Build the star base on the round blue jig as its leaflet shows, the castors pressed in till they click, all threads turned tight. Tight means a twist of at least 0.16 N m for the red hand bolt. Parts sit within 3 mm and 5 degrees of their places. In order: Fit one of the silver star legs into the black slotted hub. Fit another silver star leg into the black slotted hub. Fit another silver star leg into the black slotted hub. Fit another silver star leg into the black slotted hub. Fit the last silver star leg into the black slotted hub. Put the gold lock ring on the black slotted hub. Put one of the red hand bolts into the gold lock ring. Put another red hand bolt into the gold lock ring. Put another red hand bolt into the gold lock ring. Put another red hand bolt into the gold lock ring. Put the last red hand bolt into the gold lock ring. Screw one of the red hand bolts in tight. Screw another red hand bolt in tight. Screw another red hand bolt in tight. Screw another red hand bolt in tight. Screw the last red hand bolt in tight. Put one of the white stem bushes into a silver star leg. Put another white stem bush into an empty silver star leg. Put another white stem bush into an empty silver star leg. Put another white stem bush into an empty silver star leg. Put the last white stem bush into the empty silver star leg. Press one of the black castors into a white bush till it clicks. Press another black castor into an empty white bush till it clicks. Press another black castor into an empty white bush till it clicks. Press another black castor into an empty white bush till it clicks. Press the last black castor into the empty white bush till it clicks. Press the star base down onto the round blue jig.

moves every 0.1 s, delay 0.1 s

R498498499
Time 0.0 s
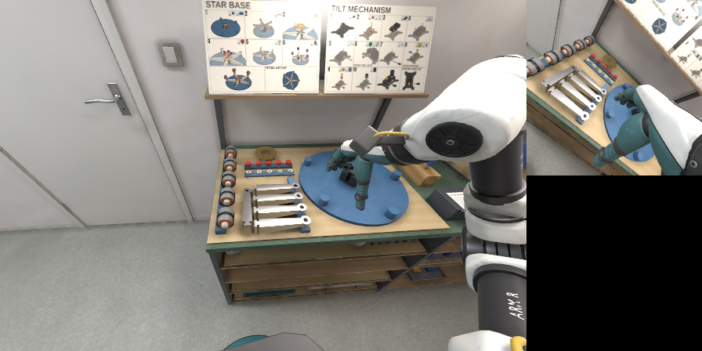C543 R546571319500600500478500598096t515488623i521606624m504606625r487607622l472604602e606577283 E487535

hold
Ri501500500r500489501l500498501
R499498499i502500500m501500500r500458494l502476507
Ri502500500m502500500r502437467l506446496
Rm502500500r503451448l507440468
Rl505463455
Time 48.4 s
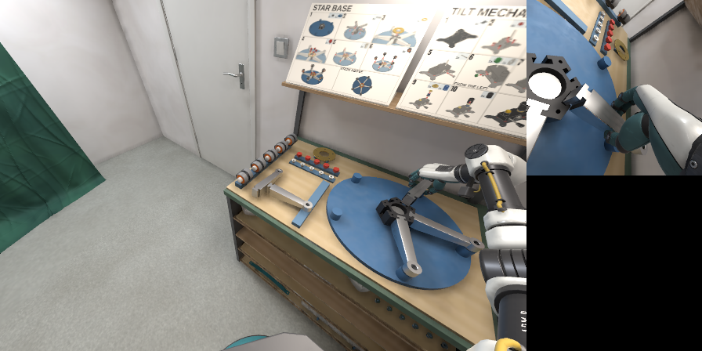C543 R649623366520597516443498582025t514527624i524568625m506568625r490543556l478542551e610580274 E487535

R498502497
R498500497
hold
hold
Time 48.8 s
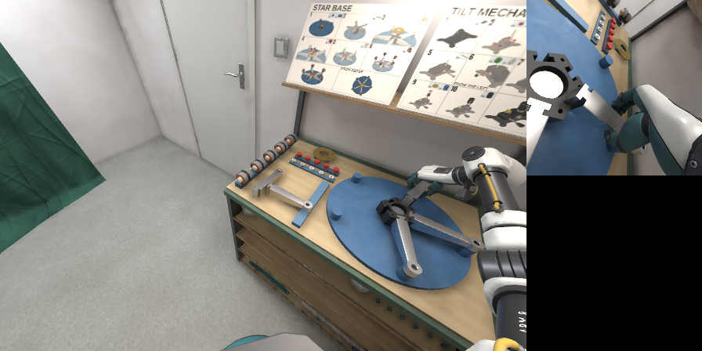C543 R649625366520597517443498582025t514527624i524568625m506568625r490543556l478542551e610581274 E487535

R499501497502501497500t504529489
R498505496504501494500
R498509496505501493500
R498509497504500495500
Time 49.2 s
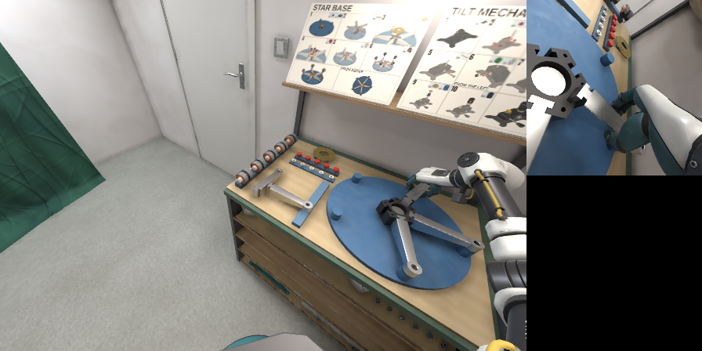C543 R649627365525595519443498582025t514527624i524568625m506568625r490543556l478542551e612582269 E487535

R498511498
R498511498
R499509498499500502500
R499505498498500504500
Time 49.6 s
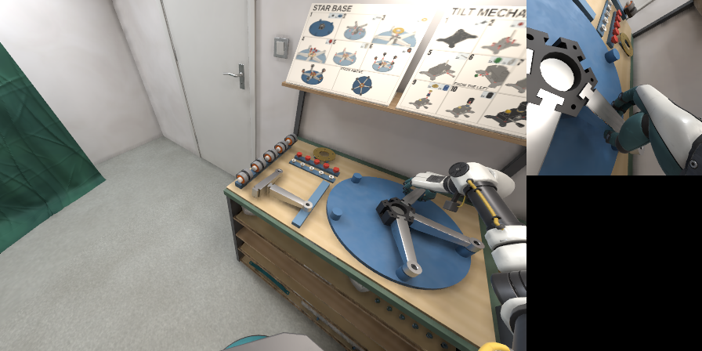C543 R649632366527594522443498582025t514528624i524568625m506568625r490543556l478542551e613583266 E487535

R498501499498500503500
R498498498
hold
hold
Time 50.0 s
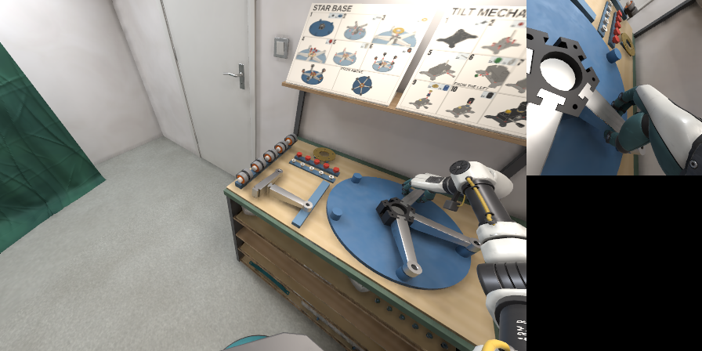C543 R649633366524595519443498582025t514528624i524568625m506568625r490543556l478542551e611585270 E487535

hold
R499498498t502515496i499492498m500492497
Rt501500500i500499500m500499500
Rt500498500i500502500m500502500
Rt500497500i500504500m500504500
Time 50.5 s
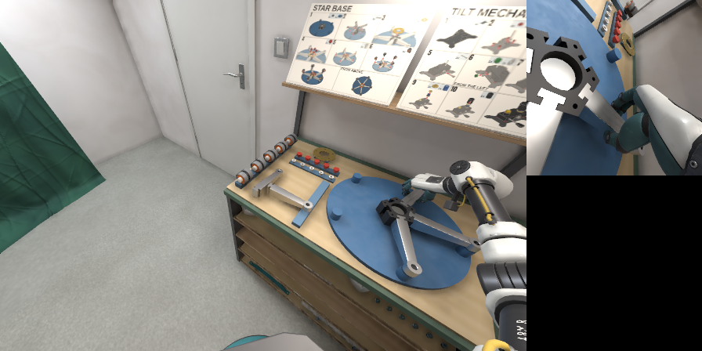C543 R649633366524595519443498582028t514526624i524569625m506568626r490543556l478542551e611585270 E487535

Rt500493500i500507500m500507500r500499502l500499501
Rt501493500r500499504l500500503
Rt501496500i500502500m500502500r500499503l501498505
Ri500499500r500499506l500499503
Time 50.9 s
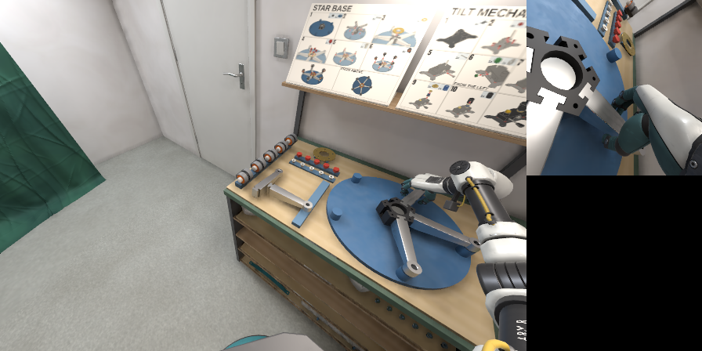C543 R649634366524595519443498582041t514519624i524576625m506575626r490541559l478541553e611585270 E487535

R498492498t501504500m500498499r500499506l501498505
R498482498t501510499i500496499m500495498r500500503l501499502
R498470498t501503500i500498500m500497500r500500502l501499503
R496461498500499500500t500498500i500500501m500501500
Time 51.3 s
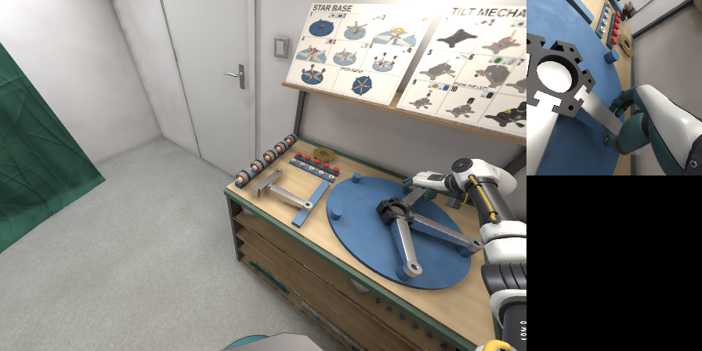C543 R649630366524595519443498582033t515524624i524572625m506571624r490541565l479539558e612584269 E487535

R484467500500495500500i500501501m500502501
R464486503501489500500r500500501
R448502506501485499500
R442506508501483499500
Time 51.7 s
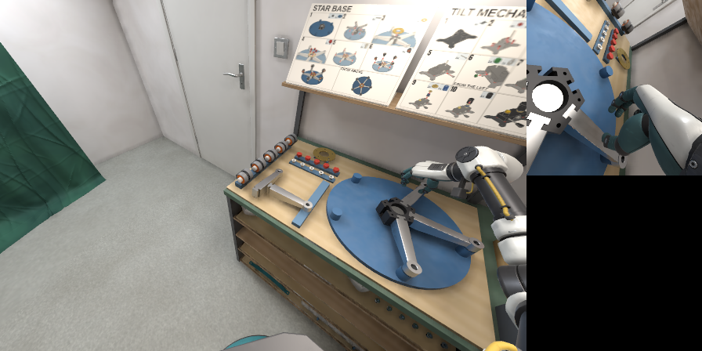C543 R640621367522595522435498576037t515521624i524573626m506573625r490540566l479539560e614580268 E487535

R441503509501484499500
R441500509501485499500
R440498508501487499500
R441497508502488499500
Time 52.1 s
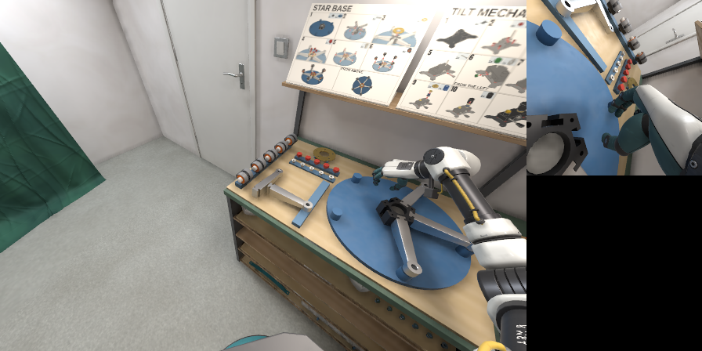C543 R616623372519594528420498560037t515521624i524573626m506573625r490540566l479539560e611586268 E487535

R442498508502490499500
R441498509502491499500
R441498510501492499500
R440498510501493499500
